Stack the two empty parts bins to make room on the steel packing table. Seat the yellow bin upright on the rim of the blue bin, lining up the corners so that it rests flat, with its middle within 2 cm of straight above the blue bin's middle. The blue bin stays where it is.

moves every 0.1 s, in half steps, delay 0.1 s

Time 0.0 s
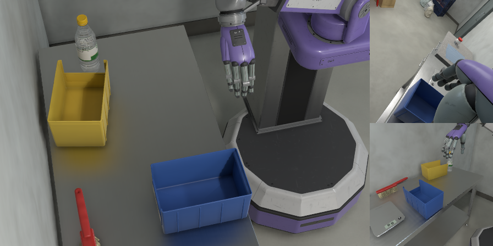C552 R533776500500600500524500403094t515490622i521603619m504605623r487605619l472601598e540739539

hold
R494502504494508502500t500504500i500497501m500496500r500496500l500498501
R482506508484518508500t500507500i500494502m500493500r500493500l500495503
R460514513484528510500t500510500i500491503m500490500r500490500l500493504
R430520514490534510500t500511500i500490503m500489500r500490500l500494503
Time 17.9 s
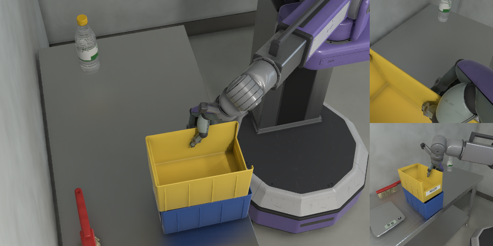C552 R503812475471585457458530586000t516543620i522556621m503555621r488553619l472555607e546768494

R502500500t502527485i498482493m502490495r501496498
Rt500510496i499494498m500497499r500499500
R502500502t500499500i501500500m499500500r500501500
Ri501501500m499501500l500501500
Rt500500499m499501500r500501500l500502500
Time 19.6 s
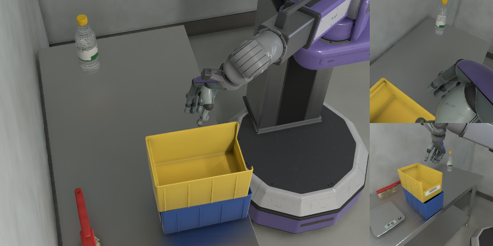C552 R505784477471585456458530586045t515518622i521577623m504578623r487578619l473579607e546746495

R514470516
R506490506
hold
hold
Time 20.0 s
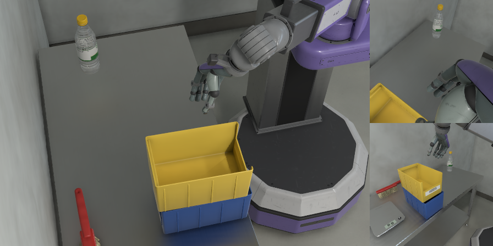C552 R508778479471585456458530586045t515518622i521577623m504578623r487578619l472579607e549739498

R500498500
hold
hold
hold
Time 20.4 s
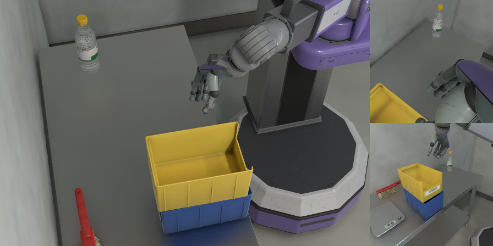C552 R508778479471585456458530586045t515518622i521577623m504578623r487578619l472579607e549739498

hold
hold
hold
hold
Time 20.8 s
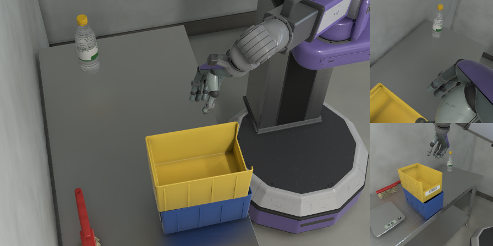C552 R508778479471585456458530586045t515518622i521577623m504578623r487578619l472579607e549739498

done
